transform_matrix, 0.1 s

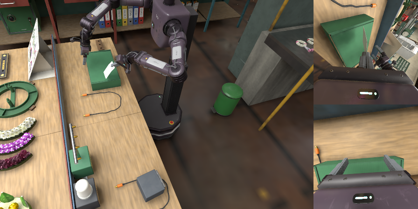R 659 -97 135, 26 0 -97, 1 -100 1, 110. L 466 103 196, 65 -46 -60, 69 4 72, 0. Base. Camera 636 1279 1187, -27 -58 -76, -94 32 9
right matrix: 0.965 0.011 0.261 0.659 0.012 -1.000 -0.002 -0.097 0.261 0.005 -0.965 0.135; gripper: 0.110
left matrix: 0.311 0.689 0.654 0.466 0.886 0.038 -0.462 0.103 -0.343 0.723 -0.599 0.196; gripper: 0.000
base: 0.000 0.000 0.000

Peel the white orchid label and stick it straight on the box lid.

right matrix: 0.965 0.011 0.261 0.659 0.012 -1.000 -0.003 -0.098 0.261 0.006 -0.965 0.135
left matrix: 0.326 0.691 0.645 0.481 0.880 0.027 -0.473 0.053 -0.344 0.723 -0.599 0.192
